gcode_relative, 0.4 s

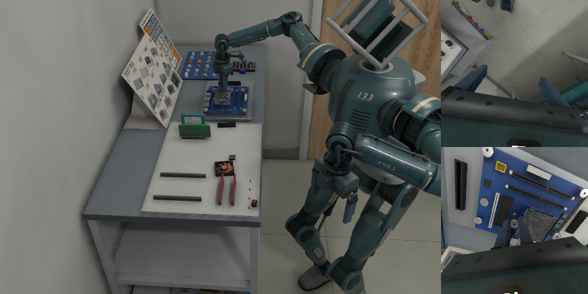R 195 -675 942, 0 -1 -100, 4 100 -1, 18. L 413 262 1115, 0 0 -100, 0 100 0, 110. Base. Camera 1015 811 1916, -37 -70 -62, -87 50 -4

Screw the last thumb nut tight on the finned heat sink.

T1 G91 G1 X0.0 Y0.0 Z0.0 A0.0 B0.0 C0.2 S32.7
